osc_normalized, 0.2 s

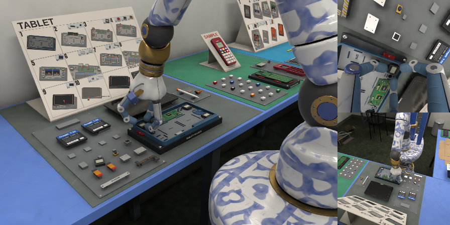R 488 59 25, 16 10 -98, 99 -8 15, 30, tips 0 -23 132, 20 11 132, -20 11 132. Base. Camera -84 497 419, 65 -61 -45, -68 -73 -1

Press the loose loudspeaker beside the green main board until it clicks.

[0.000, 0.001, 0.011, 0.000, 0.000, 0.000, 0.57, 0.000, 0.000, 0.000, 0.000, 0.000, 0.000, 0.000, 0.000, 0.000, 0.000, 0.000, 0.000]
